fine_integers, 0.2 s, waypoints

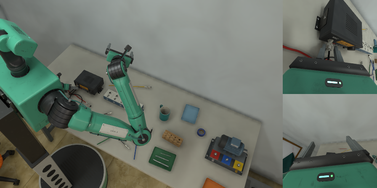R 494 -181 1518, 71 63 -31, 54 -77 -34, 110. L 409 299 847, 73 -22 -65, 19 -85 50, 28. Base. Camera -119 -868 2388, 45 39 -81, 68 -74 2
49442,-18096,151815,-21092,-3879,-13224,11000,40899,29857,84697,24793,5320,10230,2783,0,0,0

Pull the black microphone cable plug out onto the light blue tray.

49471,-18042,151805,-21082,-3882,-13228,11000,40566,29924,84757,27878,4577,12057,2783,10,-7,-5
